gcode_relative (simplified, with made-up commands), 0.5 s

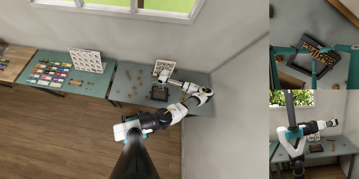R 400 -422 50, -6 1 -100, -36 -93 1, 36, tips 0 -24 168, 23 13 167, -20 12 168. Base. Camera 31 -24 1123, 35 -8 -93, -24 -97 0

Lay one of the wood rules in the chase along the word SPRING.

G91 G1 X-4.7 Y-131.5 Z-0.2 A-0.1 B-0.9 C22.2 S29.1
M100 (thumb) 0.0 1.1 -0.4
M100 (index) -2.9 -1.8 -0.4
M100 (middle) 0.2 -0.6 -0.5
